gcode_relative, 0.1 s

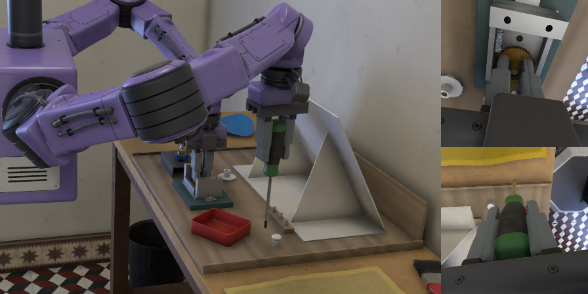R 453 -247 1074, 0 1 -100, -98 -20 0, 30. L 432 127 877, 0 0 -100, -100 -6 0, 15. Base. Camera 29 -1315 1486, 28 90 -34, 96 -27 7

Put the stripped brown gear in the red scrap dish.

T1 G91 G1 X0.0 Y0.0 Z0.0 A0.0 B0.0 C0.0 S0.0
T2 G91 G1 X0.0 Y-0.1 Z13.0 A0.0 B0.0 C0.0 S0.4
